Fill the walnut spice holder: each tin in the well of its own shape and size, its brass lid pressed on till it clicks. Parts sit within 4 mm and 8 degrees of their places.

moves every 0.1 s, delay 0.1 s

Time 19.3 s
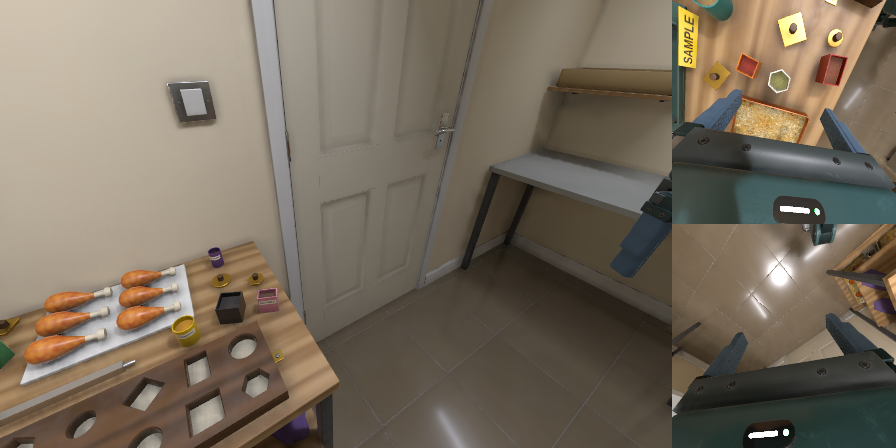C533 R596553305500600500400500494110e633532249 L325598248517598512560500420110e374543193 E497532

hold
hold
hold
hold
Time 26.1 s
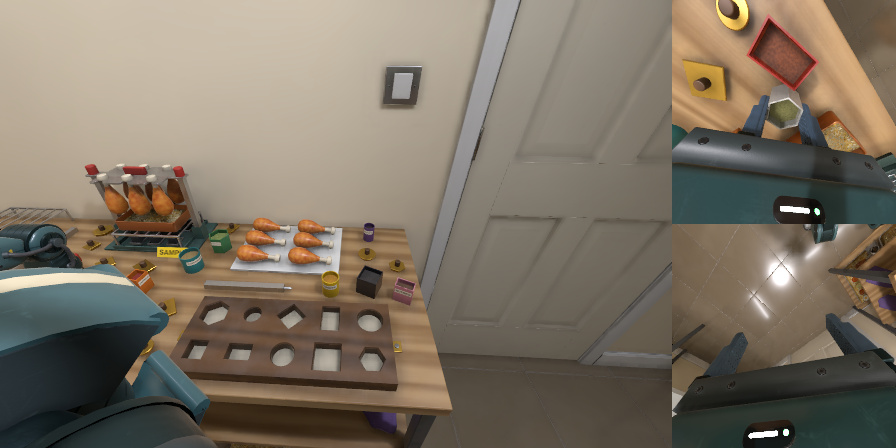C535 R626552232500600500417500555110e621531165 L376624333500600500412500452040e379543262 E534534

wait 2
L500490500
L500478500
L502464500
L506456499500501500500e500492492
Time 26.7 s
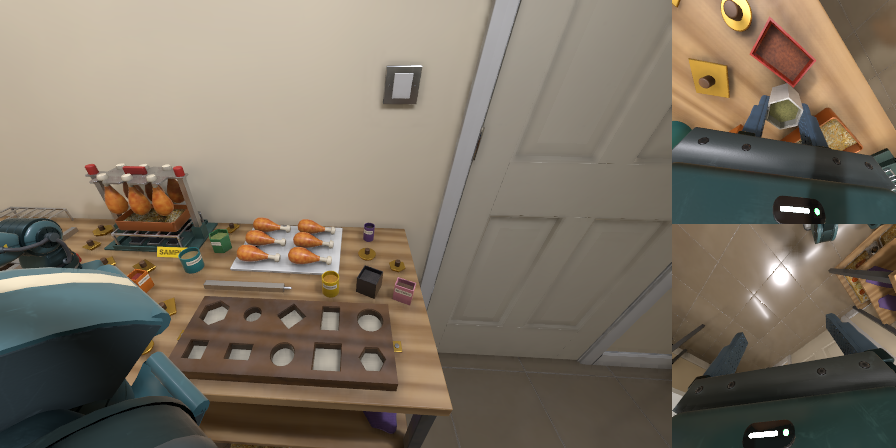C535 R626552232500600500417500555110e621531165 L376620333500600500412500452040e379542261 E534534

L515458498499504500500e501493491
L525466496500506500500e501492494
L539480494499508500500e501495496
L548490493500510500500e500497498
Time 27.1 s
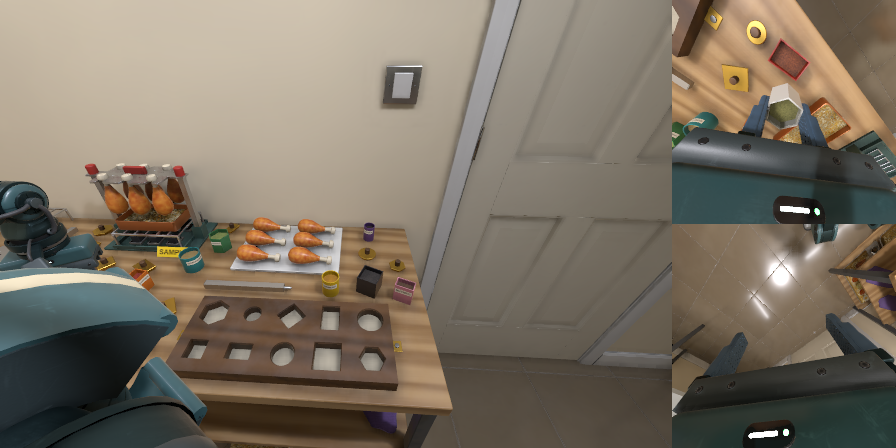C535 R625551232500600500417500555110e621530165 L383601332499600500410500457040e379537257 E534534

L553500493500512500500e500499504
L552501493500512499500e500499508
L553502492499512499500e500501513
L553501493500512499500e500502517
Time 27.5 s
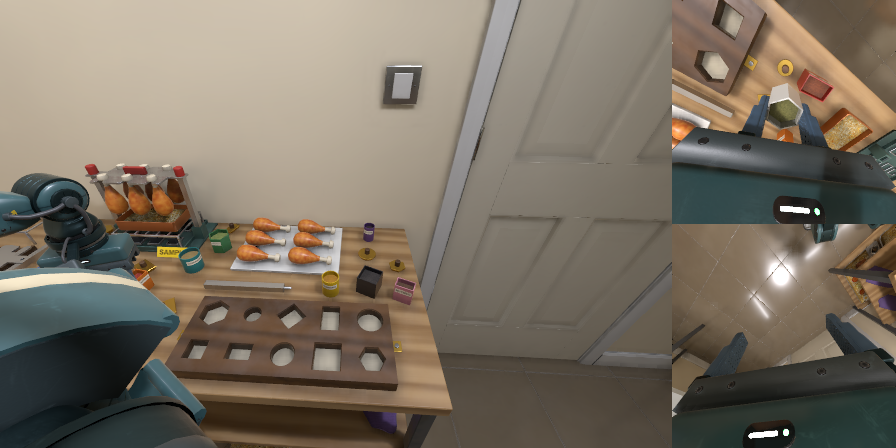C535 R626552232500600500417500555110e621531165 L403601329499600500404499471040e379537258 E534534

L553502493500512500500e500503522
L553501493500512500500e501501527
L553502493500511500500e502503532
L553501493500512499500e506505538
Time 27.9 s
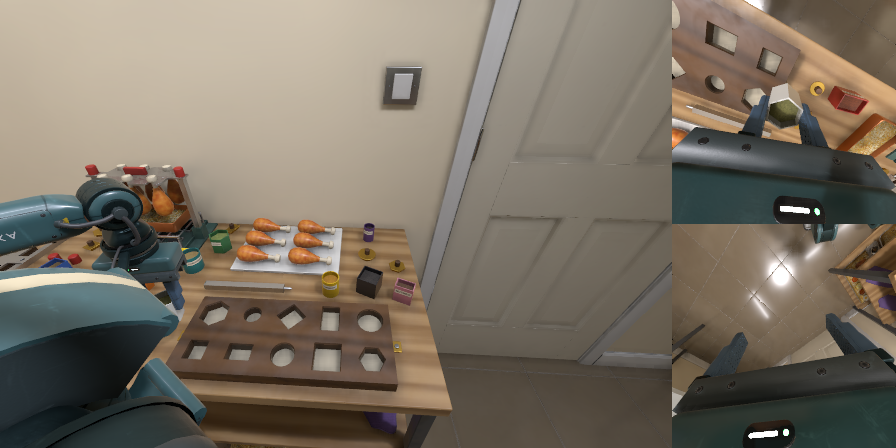C535 R626552232500600500417500555110e621531165 L428602326499600500401499490040e380538271 E534534

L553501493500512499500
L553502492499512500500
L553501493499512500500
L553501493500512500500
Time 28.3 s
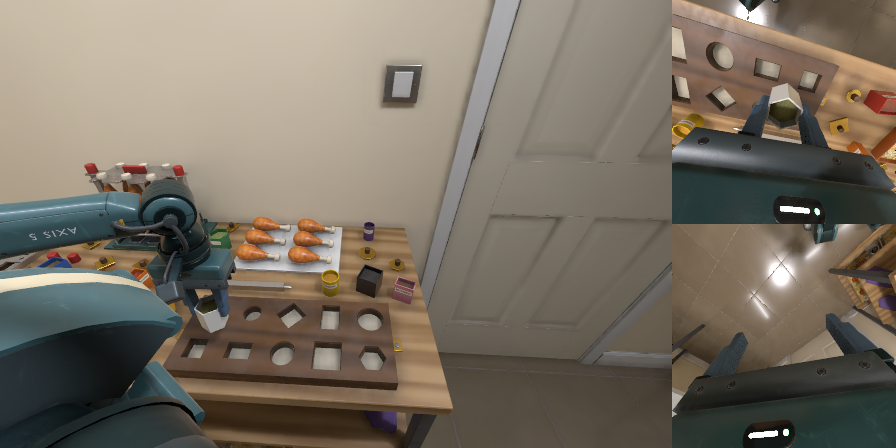C535 R625551232500600500417500555110e621530165 L447601323499600500400499505040e383539286 E534534

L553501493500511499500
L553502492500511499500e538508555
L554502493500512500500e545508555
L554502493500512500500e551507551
